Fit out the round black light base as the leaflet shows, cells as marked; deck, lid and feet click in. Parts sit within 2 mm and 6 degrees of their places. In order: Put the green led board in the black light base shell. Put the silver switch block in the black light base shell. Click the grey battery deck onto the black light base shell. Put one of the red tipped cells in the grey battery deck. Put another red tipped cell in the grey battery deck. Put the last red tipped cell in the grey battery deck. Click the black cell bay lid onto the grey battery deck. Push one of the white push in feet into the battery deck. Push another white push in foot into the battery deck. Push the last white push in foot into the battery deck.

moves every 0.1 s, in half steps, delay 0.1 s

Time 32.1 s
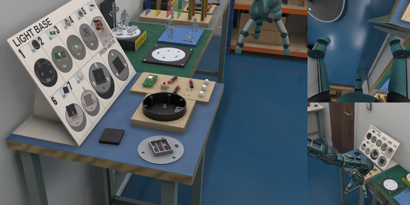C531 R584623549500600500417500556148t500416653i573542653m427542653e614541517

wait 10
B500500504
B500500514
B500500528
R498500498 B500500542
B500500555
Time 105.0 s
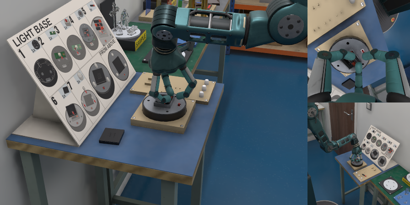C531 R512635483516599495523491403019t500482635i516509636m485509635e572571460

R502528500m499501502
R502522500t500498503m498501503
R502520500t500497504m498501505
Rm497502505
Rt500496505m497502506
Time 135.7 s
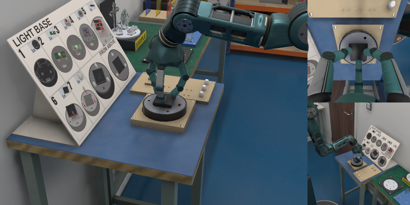C531 R507630485500600500568500427035t500470655i520512653m480512653e583574459

R498498500t500507498
R500494500
R500490500
R500490500
R498492500
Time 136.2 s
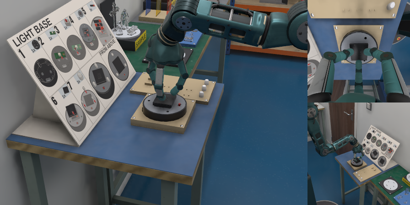C531 R506629486500600500568500427031t500477653i520512652m480512652e583574459

hold
R500498500
hold
hold
hold
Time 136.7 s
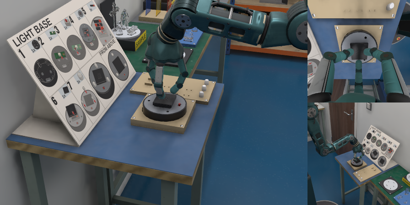C531 R506628486500600500568500427031t500477653i520512652m480512652e583574459

R508498506500502500500t500501500i499499500m501499500
R518494514500504500500t500504498i495497498m504497498
R534494526500510500500t500501500i499499500m501499500
R547496539500514500500
R565502551500518500500
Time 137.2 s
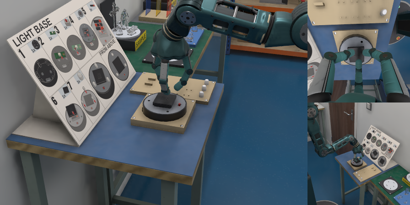C531 R511627489500600500565500424026t500479652i518510652m482511652e585574459

R575506559500520500500
R577512559500520500500
R570518554502520500500
R557524543502516500500
R543528532502512500500
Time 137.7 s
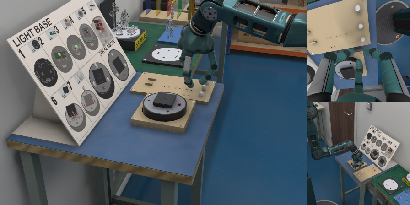C531 R529630504500600500551500414027t500478653i519511652m481511652e596575458

R525528518
R513524509500504498500
hold
R500504502
hold
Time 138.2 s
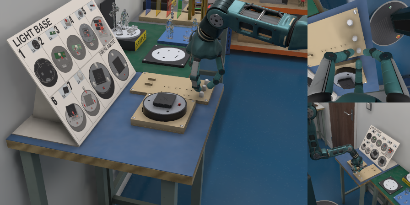C531 R534635507500600499547499412027t500478653i519511652m481511652e598575457

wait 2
R500506500502500501500
R500514498
R501522498
R501526498
R500524500
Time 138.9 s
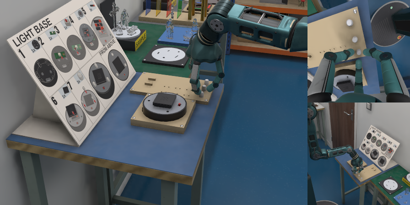C531 R534638507500600500547500412027t500478653i519511652m481511652e598575456

R500518500
hold
hold
hold
Rt500505500i496498500m504498500
hold
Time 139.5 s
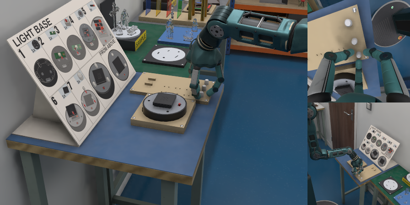C531 R534641507500600500547500412027t500478653i519511652m481511652e598575457

Rt500506500i496498500m504498500
Rt500506500i496497500m504498500
Rt500505500i496498500m504498500
Rt500506500i496497500m504498500
Rt500506500i495497500m504498500
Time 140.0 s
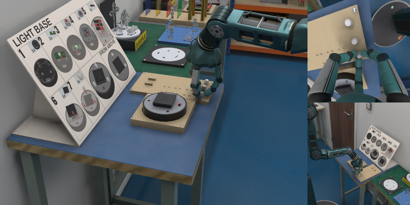C531 R534641507500600500547500412013t500487653i513508653m487508652e598575457

Rt500502499i497499499m502499499
Rt500503497i495497497m504497497
hold
R500494500
R500484500
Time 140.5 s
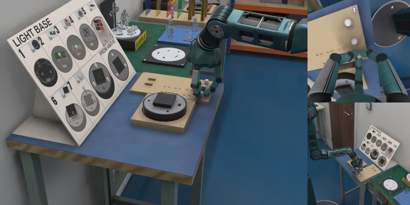C531 R534641507500600500547500412010t500488652i512507653m488507652e598575457

R500466498500498500500
R497450495
R488434485502494500500
R473424468504488499500
R459428444506482499500
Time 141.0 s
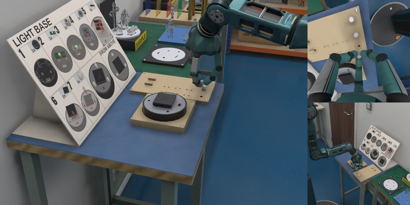C531 R532629505500600501550501413010t500488652i512507653m488507652e599575456

R444442428506476500500
R435464416506472499500
R430486413508470498500
R435506416508472498500
R444522426506476499500
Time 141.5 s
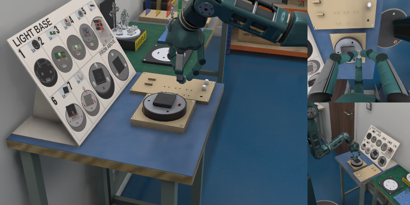C531 R517619485500600508568506427010t500488652i512507653m488507652e594575457

R456534441504480499500
R469542458502486500500
R483542475500492500500
R491532490500496502500
R497520497
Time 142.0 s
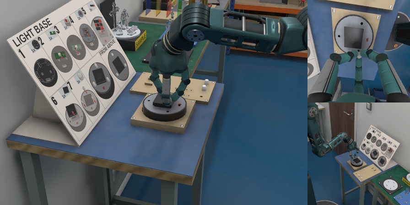C531 R509628474500599512577507437010t500488652i512507653m488507652e588575456

R500510500
hold
hold
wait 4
R500504498498500499500
R498508499
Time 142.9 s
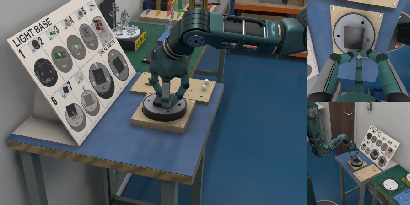C531 R508630474499599512577508437010t500488652i512507653m488507652e589575456

R498512500
R500514500
R500512500
R500510500
hold
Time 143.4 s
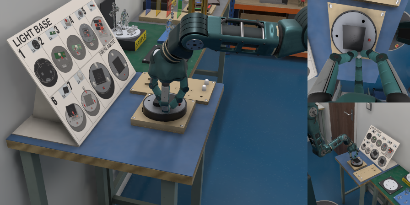C531 R508633473500599511577507437010t500488652i512507652m488507652e588575456

hold
Rt500503499m502498499
hold
hold
Rt500502500i498499499m501499500
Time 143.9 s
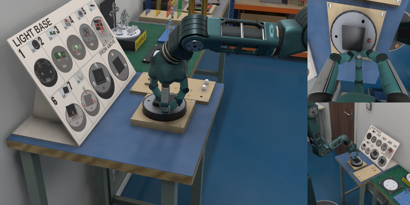C531 R508633474500599511577507437011t500487653i512507652m488507652e588575456

Rt500500499i500500501m501500500
Rt500499500i501501500m499500500
Rt500498500i502501500m499501500
R500500500t500498500m498501500
Ri502501500
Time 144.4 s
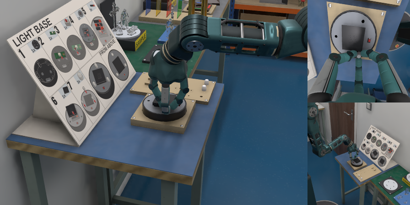C531 R508633474500599511577507437013t500486653i513507653m487508652e588575456

Rm500500499
Rt500499500m501500500
R500498500
R500496500
R500490502496500499500
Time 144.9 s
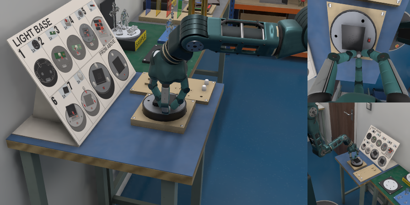C531 R508633473500599511577507437016t500484653i515508653m486508652e588575456

R500484502489500499500t500499500
R501482504485500500500m499500500
R500486502485500500500
R500492502489500499500
R498496500494500500500
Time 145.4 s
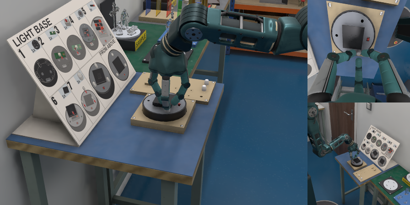C531 R508630474500600502577501437017t500483653i515508653m486508652e588575457

R500498500
hold
hold
Rm499500500
Rt500503500i497498500m502499500
Rt500505500i495497500m504498500
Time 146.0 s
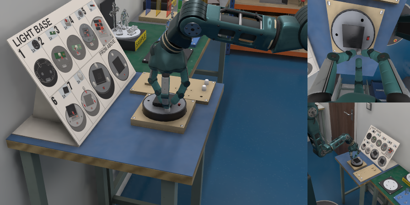C531 R508629474500600499577499437017t500483653i515508653m486508652e587575457

Rt500505500
Rt500505500i495497500m504498500
Rt500505500i495497500m504498500
Rt500505500i495497500m504498500
Rt500506500i495497500m504497500
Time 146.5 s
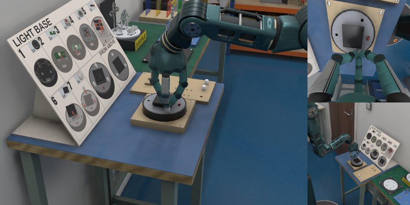C531 R508629474500600499577499437003t500491653i508504653m491505653e587575457

Rm505497500
R500502500t500504498i494497497m504498498
R500506500t500506497i493496496m506497497
R500512500i494497496m505497497
R500516500t500507497i493496496m507496497
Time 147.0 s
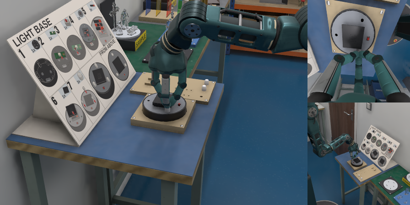C531 R508630474500600499577499437000t500493654i507504654m493504653e587575457

R500518500
R502524500t500509496i489493494m509495495
R502532500
R500534498
R500538500
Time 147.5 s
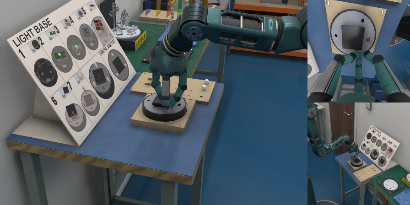C531 R508631474499600500577501437000t500493653i507504653m493504653e587575457

hold
hold
hold
R501538498
hold
R502538500
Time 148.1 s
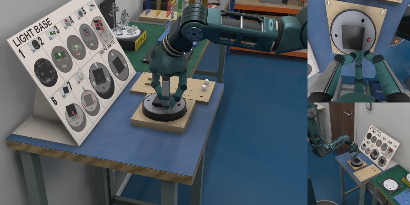C531 R508631474499600500577501437000t500494653i507504653m493504653e587575457

hold
R502536500
R502530500
R502520500
R502506500
R502492500
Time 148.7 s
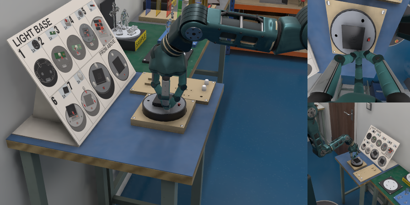C531 R508631474499600500577501437000t500494653i507504653m493504653e587575457

R502484500
R502480500t500508496i490494494
R502486500m509495495
Rt500509495i489494493m510494494
Rt500510495i488493493m511494494
